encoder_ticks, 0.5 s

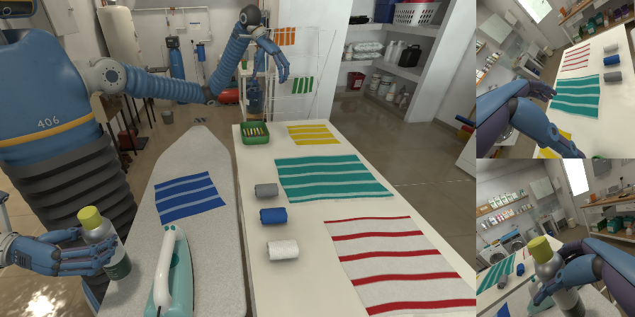R joints 63 63 -80 135 18 -27 133, 554 -59 1095, 5 92 -38, 100 -5 0, 61, tips 14 -3 144, 23 71 143, 6 75 143, -10 77 137. L joints 5 64 42 114 73 -105 6, 464 703 1261, 0 0 -100, -100 0 0, 116, tips 15 27 139, 23 -111 142, 6 -111 142, -11 -112 137. Torso joints 465. Camera 1014 -113 1514, -55 62 -55, 76 65 -3
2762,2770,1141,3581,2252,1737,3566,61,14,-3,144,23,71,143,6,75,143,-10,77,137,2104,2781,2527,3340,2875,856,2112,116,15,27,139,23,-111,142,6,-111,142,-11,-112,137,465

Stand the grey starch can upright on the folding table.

2887,2773,1127,3600,2391,1703,3531,46,16,16,147,21,54,137,6,64,139,-10,73,136,2104,2781,2528,3339,2875,857,2111,116,15,27,139,23,-111,142,6,-111,142,-11,-112,137,466
